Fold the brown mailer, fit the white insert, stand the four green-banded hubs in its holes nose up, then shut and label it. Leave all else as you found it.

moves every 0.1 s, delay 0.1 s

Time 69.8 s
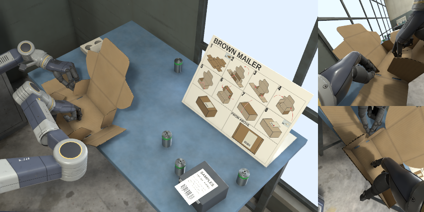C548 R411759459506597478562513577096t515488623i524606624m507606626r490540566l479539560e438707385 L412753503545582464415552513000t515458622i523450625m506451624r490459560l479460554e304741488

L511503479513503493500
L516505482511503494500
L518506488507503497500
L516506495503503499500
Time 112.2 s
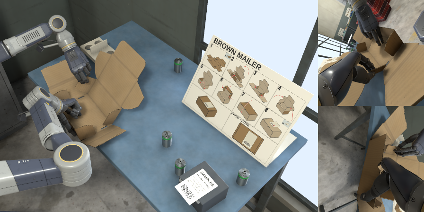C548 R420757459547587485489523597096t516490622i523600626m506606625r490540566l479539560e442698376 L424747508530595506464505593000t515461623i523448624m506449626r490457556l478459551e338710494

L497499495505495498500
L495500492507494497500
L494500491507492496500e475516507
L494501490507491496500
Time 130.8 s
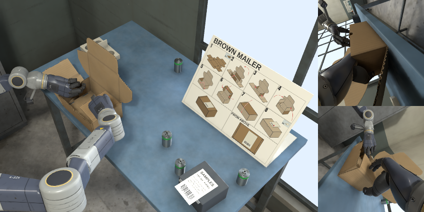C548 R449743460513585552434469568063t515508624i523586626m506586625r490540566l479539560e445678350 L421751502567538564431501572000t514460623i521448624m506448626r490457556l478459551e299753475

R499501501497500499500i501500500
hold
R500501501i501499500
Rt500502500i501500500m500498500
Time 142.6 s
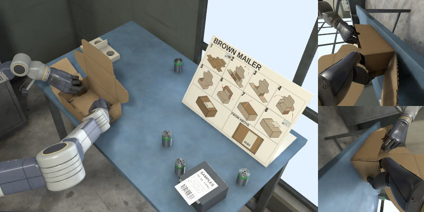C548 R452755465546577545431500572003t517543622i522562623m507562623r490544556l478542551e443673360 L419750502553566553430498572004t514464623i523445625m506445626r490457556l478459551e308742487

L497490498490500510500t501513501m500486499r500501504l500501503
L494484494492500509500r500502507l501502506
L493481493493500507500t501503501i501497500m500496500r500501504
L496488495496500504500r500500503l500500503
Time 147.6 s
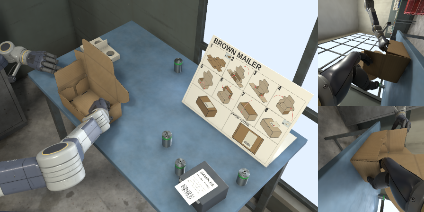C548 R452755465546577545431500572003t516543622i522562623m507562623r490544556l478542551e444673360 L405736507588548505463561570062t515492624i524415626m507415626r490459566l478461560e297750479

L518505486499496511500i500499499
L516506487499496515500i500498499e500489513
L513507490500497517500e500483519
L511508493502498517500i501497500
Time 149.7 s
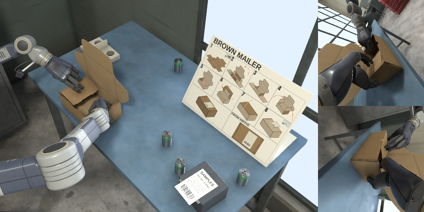C548 R452755465546577544431500572004t516543622i522562623m507562623r490544556l478542551e443673360 L417747497543588520431518570048t515485624i524420625m506423626r490459566l478461560e308729497

L505512502508500504500t500497500i500499500m500506500
L503513504508499504500t500496500i500499500m500506500
L502513505507499504500t500501500m500506500
L501511505507500503500t500494500i500505500m500504499r500500499l501500499
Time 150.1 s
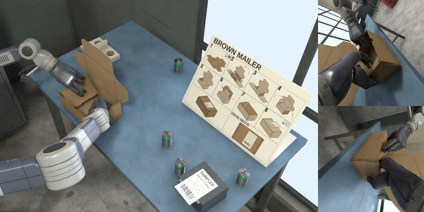C548 R452755465546577544431500572004t516543622i522562623m507562623r490544556l478542551e443673360 L419751498539587529430507571043t515482624i524420625m506428626r490459566l478461560e310727498

L501508505506500503500r500500498
L500506504t500495499r500500498l500500498
L499504504501500501500r500500498
Ll500500499
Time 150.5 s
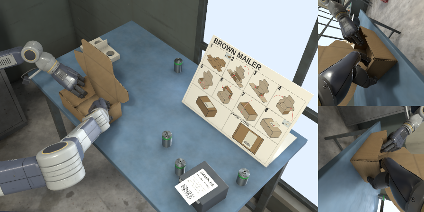C548 R452755465546577544431500572004t516543622i522562623m507562623r490544556l478542551e443673360 L419754500536587535430500572034t515477624i524424625m506430625r490459564l479461558e310726498

hold
R500501500500500500500 Lt500496500i499504500m500505500
Lm500505499
R500501501i500490496m499484492 Lm500505499
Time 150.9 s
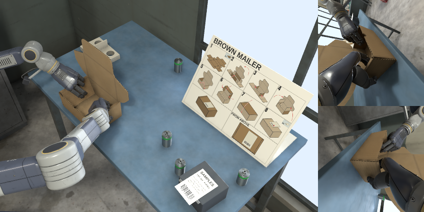C548 R452754466546577544430500572004t517544622i522563623m507562624r490544556l478542551e443672360 L419755501536587535430500572030t515475624i523427625m506432625r490459563l479461557e310726498

L498499498t500495499i500503499m500505499
Lt501493499i500504499m500506499r500500499l500500499
Lt501492499
Lt501491498i500503500m500506498r500500498l500500499
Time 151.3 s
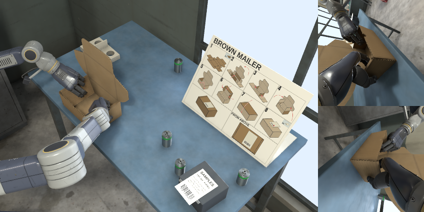C548 R452754466546577545430500572003t517544622i523563623m508563624r490544556l478542551e443672360 L418755501536587535430500572027t515474624i523430625m507434625r490459563l479460557e309726498

R500503498 L500499498t501489498i500504500m499507498l500500499
R500508496499501501500 L500499497t501488497r500499498l500499499
R500513495499501502500 L499498497t501486497i500504499m499507498l500499499
R499514495 L499499498t502485496i500504499m500507498
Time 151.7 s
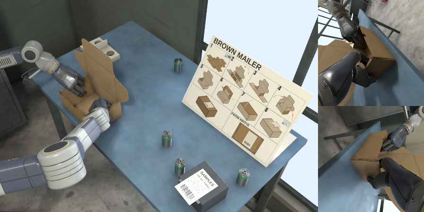C548 R453755466546577544431500573003t517544622i523563623m508563624r490544556l478542551e443673360 L418754500536586535430500572022t515472624i523433625m506437625r490459561l478460556e309726498

R499514495 L499501500t503485496i500504499m500508498
L499501501t503484495i499505499m500509497
L499501501t503483495i499506499m500511496
L498500501t503482494i499507498m500512495l501500499
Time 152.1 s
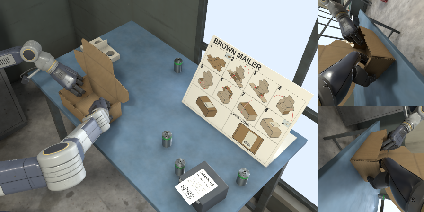C548 R452755465546577545431499573003t516544622i523563623m508563624r490544556l478542551e444673360 L417754501536586535430500572019t515469623i523434625m506437625r490458561l478459555e309727498

L498500501t503481494i499508498m499513495
L499500501t503481493i499509498m499514495r500500499
Lt503480493
L499499501t503479492m500515494
L499498501t503478491i499510497
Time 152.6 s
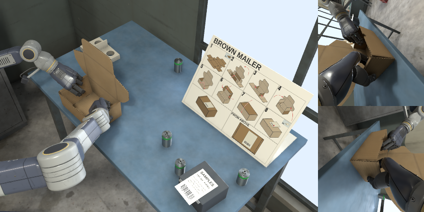C548 R452755465546577545431499573003t516544622i523563623m508563624r490544556l478542551e444673360 L417754501536586535431500572018t515468623i523434625m506437626r490459560l479459554e309727498

L499497501t503477491m499516493r499500499l500500499
Lt503476491i499511497
L499499501t503475490i499512496m499517492
hold
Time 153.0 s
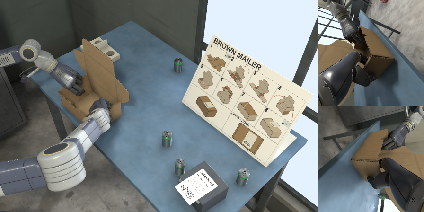C548 R453755465546577545431499573003t516545622i523563623m508563624r490544556l478542551e444673360 L417753501536586535431500572017t515468623i523434625m506437626r490459559l478459553e309726498

Lt504474489i498513496m499518491r500499499
Lt504473488m499519491
Lt504472488i498513496l500499499
Lt505471487i499513496m500519491
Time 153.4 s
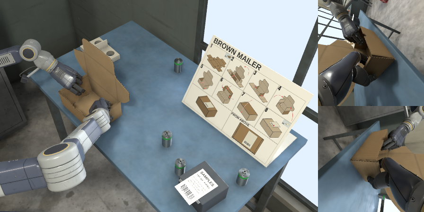C548 R453755465546577545431499573003t516545622i523563623m508563624r490544556l478542551e444673359 L417753501536586535430500572015t515467623i523436625m506438625r490458558l478459553e309726498

Lt505469486i499514496m499520491r500500499
Lt505468485m498520491r500500499
Lt505467484i498513496m498520490
Lt505465483i498512496m501520490
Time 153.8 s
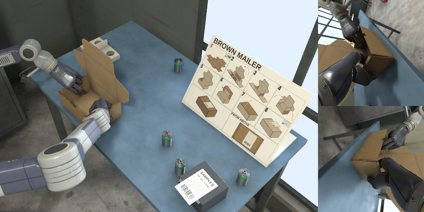C548 R453755465546577545431499573003t516545622i523563623m508563624r490544556l478542551e444673360 L417753501536587535430500572008t515465623i523441624m502443624r490457557l478458552e309726498

Lt504465482i499511496r500500499l500500499
Lt503465481i498512495m499518491
Lt503464480i498513494m499519490
hold
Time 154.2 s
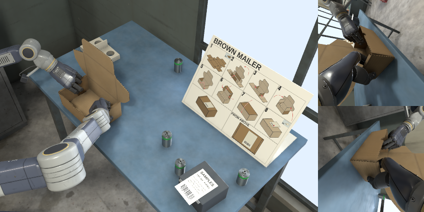C548 R453755465546577545431499573003t516545622i523563623m508563624r490544556l478542551e444673359 L416753501536586535430500572003t516463623i522444623m505445624r490457556l478458551e308726498

hold
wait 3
L502506499503500497500t501476490i499508497m499512494
L502511499506500494500t500496499i500501500m500502499
L502513500507499493500t500500499i500499500m501500500
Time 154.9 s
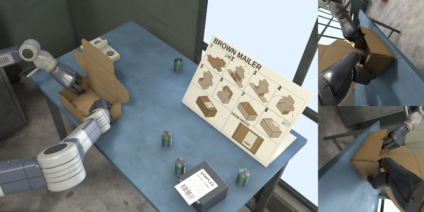C548 R452755465546577545431499573004t516544622i523563623m508563624r490544556l478542551e444673360 L417754501539584538430500572004t516464623i523445623m505445625r490457556l478458551e306729497

L503514501507499493500t500499500m501500500
L503517501508500493500
L502520501507501494500t498501501i501498502m500499501r500503511l501503508
L501519500504501497500t499493498i500498501m500502499r501503511
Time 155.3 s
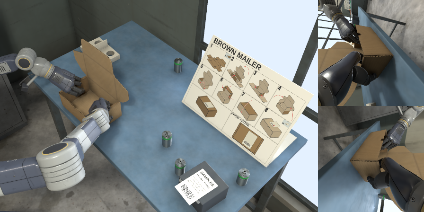C548 R452755465546577544431499573004t516545622i523563623m508563624r490544556l478542551e444673360 L418755502550572548430501571009t516468625i523443624m506444625r489458555l478460553e302735493

Lt500485495i499502499m500506497r501502508l501501504
L501521500500500502500t499498500i500499501m500497500r501500509l501500502
Lr500500510
Lm500496500r500500511
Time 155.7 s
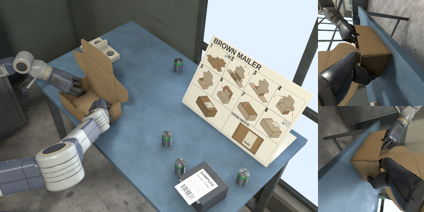C548 R452755465546577544432499573004t516545622i523563623m508563624r490544556l478542551e444673360 L418755502552570549430502571009t515466624i523442625m506443625r490459558l478461558e301736493

Lt499498500m500498500r500500511
R500513497497499502500t504530483i499491498m498485494 L502520499499500504500i500505500m500504501r500500510
R498507501493498507500t503524488i499495499m498488495r500499499 L501516499496500508500t500499500i500506500r500500507
R497501506490497511500t502520490i500497499m498490496 L501510498492500512500i500507500m500505500r500499506
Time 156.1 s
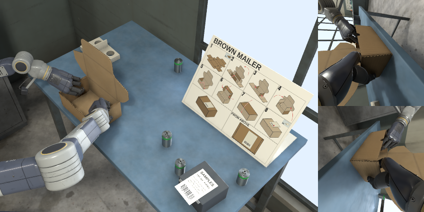C548 R452755465545578543431500572004t516544622i523563623m507563624r490544556l478542551e443672362 L417755502551572548430503571008t514466625i524443626m506442626r490461560l479461559e302735494

R498500506492498508500t503518492i500498499m499492497 L500504498490500513500t501495498i499503498m500502498e515480512
R497501505t502517493i500499500m499494498 L499499500491500512500t502487496i499505497m500504497r500499503l500499499
R496501506t502515493i500501500 L498498503494500508500t503479493i498506496m499506496r500499500l501500497
R494501509t502515494m500495499 L498499507t503479493r500499497l501499497
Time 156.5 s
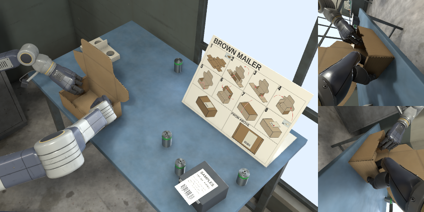C548 R452755467537585536430500571005t515543623i523564624m506563624r490544556l478542551e441669367 L417754502537585537430500571005t514466625i524446625m506446624r490460562l478461558e307728498

R494501512500501500500t502514494i500501500 L498500511500501500500
R493501514t502513494m500495498 L498499513500502500500r500499497l501499498
R493501516500501501500m500496498 L498499514500502500500m500505498r500499497l500500498
R494501517500502501500 L499499515l500500498
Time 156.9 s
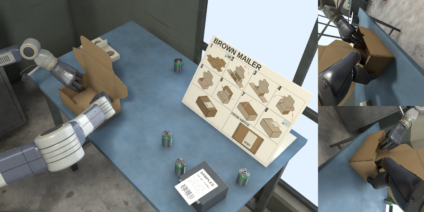C548 R451755472537586536430500572006t515543622i523564623m506563624r490543556l478542551e440669372 L416754508537586536431500572005t514466625i523446625m505446624r490459559l479460555e307727498

R494501516t501513495m500496499 L499499515500502500500r500499498l500500498
R493501516500501500500i500501500 L499500515
R494501514500501500500 L499500513500502499500r499499498l500499498
R495501512501501500500 L499499510
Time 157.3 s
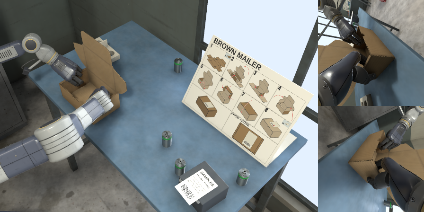C548 R449755478538586535432500573006t515542623i523565623m506563624r490543556l478542551e438669378 L415755515538586535432500573005t514466625i523446625m506446624r490458557l479460553e308726498

R495501509501501500500 L500499506500501500500
R496501505 L500499503
R497501503m500497499
hold
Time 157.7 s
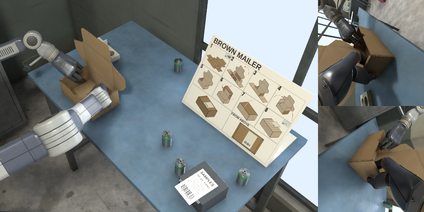C548 R448755481539585535433500574007t515542623i523565623m506563624r490543556l478542551e438670380 L415755518538586535433500574005t514466625i523446625m506446624r489457556l478459552e309725499

L501499498
hold
Rt502517493i500498500m500495498 Lt503476490i499508497m500507496l500499500
Rt504529484i499491498m499488495r500499501e503508499 Lt505464482i497514494m499513492r500500501
Rt505535479i499488496m499485493e506514496 Lt506458476i496518492m499517490
Rt505536478i499489496m499483493e507517494 Lt507458476
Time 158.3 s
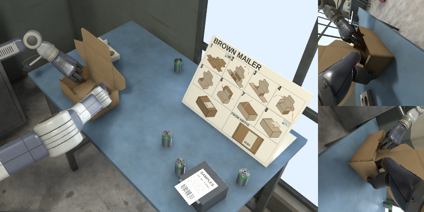C548 R448755482539585535433500574004t515543622i522563623m506563624r490543556l478542551e439672379 L415755519538586535433500574003t513465624i523446625m503446624r490457556l478458552e309725499

Ri499489496e507518493 Ll501500499
Rr500500499e507520494 Lr500499499
R497501501m499483492e507523494
Re506524494
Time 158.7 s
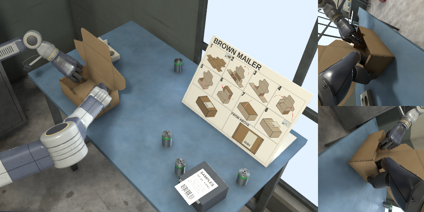C548 R448755482539585535433500574003t515544623i523562623m506562624r490543556l478542551e442679375 L415754519538586535433500574003t515465624i526447625m505447624r490457556l478458551e309725499

Re505525494
Re504525496
R497501501500500501500e503527495
Re502531496 Le504500500
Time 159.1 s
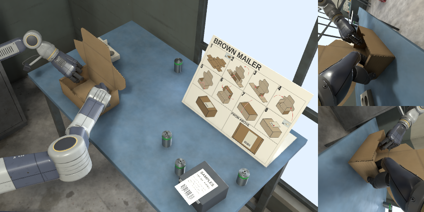C548 R448755482539585535433500574003t515544623i523562623m506562624r490543556l478542551e444689372 L415754519538586535433500574003t515465624i526447625m505447624r490457556l478458551e309725499

Re500534496
Re499533499
Re497533499 Le502499502
Re495535501
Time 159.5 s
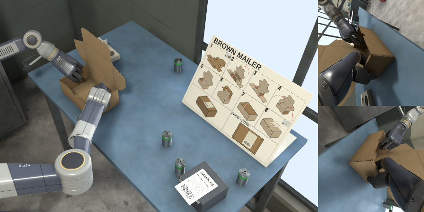C548 R448754482538585535433500574003t515544623i523562623m506562624r490543556l478542551e444702369 L415754519538585535433500574003t515465624i526447625m505447624r490457556l478458551e308725499

Re492535503
Rt506536477i499490497e490535505
Re488534506
Re486533508
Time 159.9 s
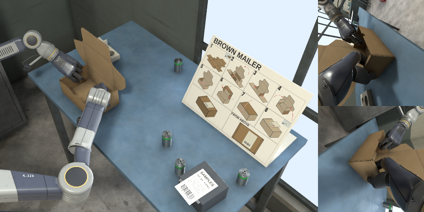C548 R448754482538585535433500574003t515544623i523562623m506562624r490543556l478542551e440716370 L415754519538585535433500574003t515465624i526447625m505447624r490457556l478458551e308725499

Re484531510
Rt505532482i499491497m499486494e483528511 Lt505462481i494516493m500513493
R497500500499500501500t502514494i499496499m500494498 L501498496499501501500t501483494i497506497m500506497
R497499500498500502500t500499500i500501500m500501500 L501497496t499500500i499499500m499500500
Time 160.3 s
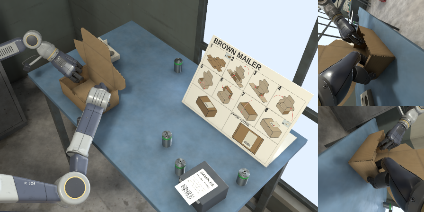C548 R448754482538586535433499574004t515543623i523562623m506562624r490543556l478542551e435727373 L415754519538586535433500574003t516466625i529448625m509447624r490457556l478458551e309724499

R498498500t500498500i500502500m500502500 L501497497499501501500t498501500i498498500m497498500
R498498500t500498500i500503500m500503500 Lt499502499i500497500m499497500
R499497500t500498499i500504500m500504500 L500497498t500502499i500495500m499495500
R499496500t500484500i501512501m500510500r500498503l501498502 L499496498t500506499i500488500m500489501r500502503l500501503
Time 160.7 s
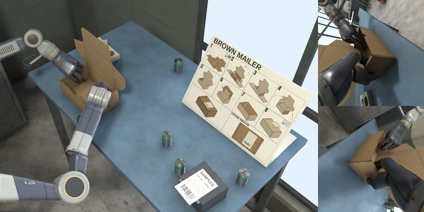C548 R448754482537587533433500574011t515539624i523565624m506565624r490543556l478542551e435726374 L415754518537587533433500574010t515470625i527445625m506445624r490457556l478458551e309723499

R499493499t500477500i501514502m500511501r500498506l500499503 L499492499t500515499i500482500m500481501r500501503
R499487499i501509502m500506501r500499505l501498505 L499488500t500512500m500485501r500502506l501502506
R500480499t500492501i500502501m500502501r500500503l500500504 L500481499t500506500i498491500
R500474498i500497500r500500502l500500502 L499474498i497497500m500497500l500500503
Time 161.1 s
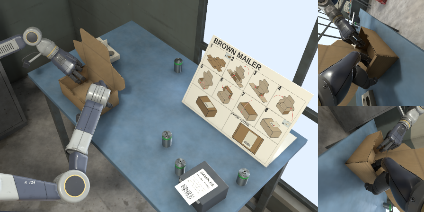C548 R448750482537587533433500574044t515517624i524578626m506575625r490541561l479540555e436723374 L415750518537587533433500574041t515483624i527427625m506427625r490459561l478460556e310721500

R495472493r500500502l500500502 L494473495r500500502l500500502
R490473485r500500502 L487474492500499500500r500500502l500500502
R484474470501502502500r500500502l500500502 L472476489499497500500t500499500r500500502e477495504
R480476454501503505500r500500502 L457478488497495500500r500500502e464499502
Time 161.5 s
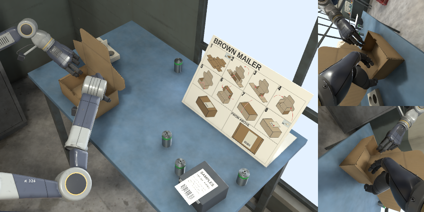C548 R445738477537587534433499574042t515518625i524575626m506575626r490541563l478540558e439720369 L411738516537587533432501574042t515482624i524425625m506425625r490459564l478460559e304718502

R478482442501504508500 L446485488495492500500e455508496
R479488437502506510500r500500502l501499501 L440494490493489500500r500501501e450515488
R479492435502506511500r500499501 L438500492492488501500e449518482
R479493434502506511500 L437501493492488501500e451518477
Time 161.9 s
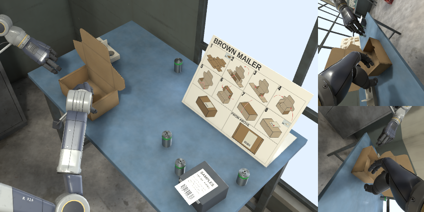C548 R435731452529589534440489579042t515518625i524575626m506575626r490541566l479539559e436729348 L387733511533589531423506564041t515482624i524425625m506425625r490460566l478460559e282723497

R479494434501506511500 L437500493492488501500e454517473
R479493434501506511500 L436500493492488501500e456516468
R479493435502505511500 L436500493492488501500e459515464
R480493435502505511500 L437500492492488500500e463514461
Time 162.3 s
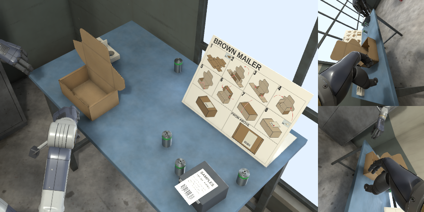C548 R424728420517592536451476584042t515518625i524575626m506575626r490540566l479539560e423740328 L355734508526593526412513545041t515482624i524425625m506425625r490460566l478460559e262731483

R480494434501506511500 L437501493492488500500e467513458
R479494435501506511500 L436501493492488501500e476516458
R482494446501504509500 L436500493492488501500e488519461
R487495459501503507500 L438500493492488501500e494518464
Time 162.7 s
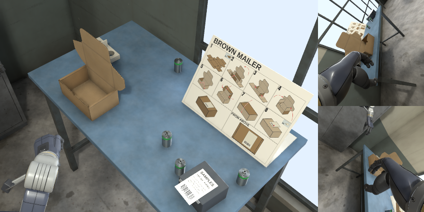C548 R416725396508592538462468587042t515518625i524575626m506575626r490540566l479539560e403749316 L331734505523595521406516529041t515482624i524425625m506425625r490460566l478460559e251739464

R493498477500502505500 L449500495493490501500e500515475
R498500492 L462501496494493501500e505512486
L479501498496496501500e505508494
L492500500
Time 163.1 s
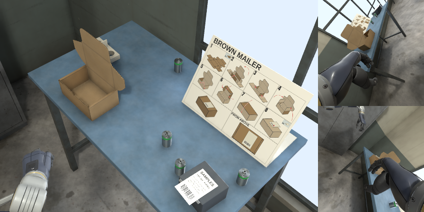C548 R414724388504592538465465587042t515518625i524575626m506575626r490540566l479539560e399750315 L311734503520597515403518514041t515482624i524425625m506425625r490460566l478460559e253744456

R500500499
L500500499500500500500
hold
hold
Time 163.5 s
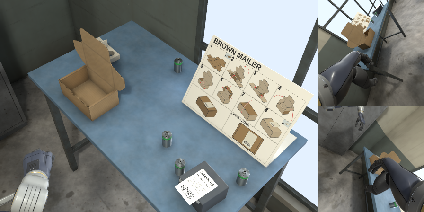C548 R414724388503593538465466587042t515518625i524575626m506575626r490540566l479539560e399750315 L310734503520597515403518514041t515482624i524425625m506425625r490460566l478460559e253744456

hold
R500499498 L499499499
R500499497 L499498499
L499498499
L499499499
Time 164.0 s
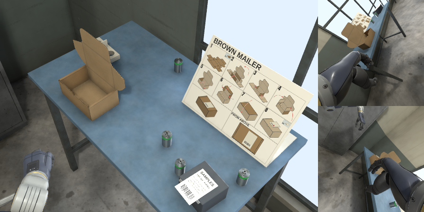C548 R414724387503593538465466587042t515518625i524575626m506575626r490540566l479539560e399750315 L310734503520597515403518514041t515482624i524425625m506425625r490460566l478460559e253744457

hold
hold
B502499500
B508496500
B519492500
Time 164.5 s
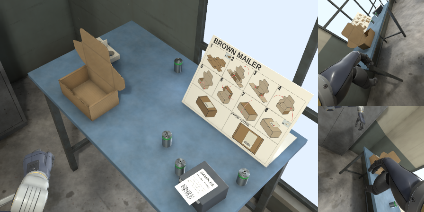C548 R415724387504593538465466587042t515518625i524575626m506575626r490540566l479539560e401750315 L310734503520597515403518514041t515482624i524425625m506425625r490460566l478460559e254744457

B530487501
B539482501
B547479501
B553476502
